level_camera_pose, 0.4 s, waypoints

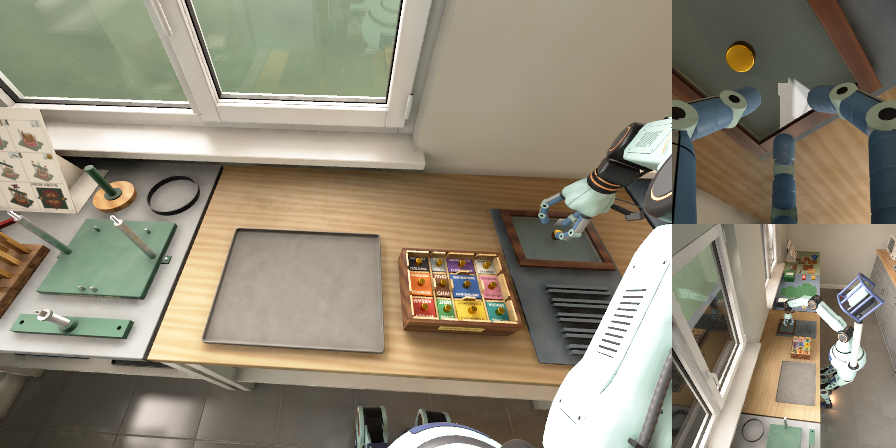R 572 608 433, -1 100 -1, -95 -1 -32, 39, tips 0 -28 147, 24 14 147, -24 14 146. Base. Head 3 54. Camera 709, 0 81 58, 100 0 0
R643652358499600499405499468039t500500500i500500500m500500500 B500500500 E500500

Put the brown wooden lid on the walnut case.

R654660361500600500404500470039
